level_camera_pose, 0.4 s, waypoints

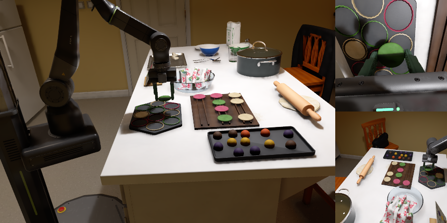R -43 417 1041, 0 100 0, 100 0 -3, 55. Base. Camera 503, -3 42 91, 100 7 0
R489604510500600500600500497055 B500500500

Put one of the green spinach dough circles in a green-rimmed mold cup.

R470608523500600500600500497055
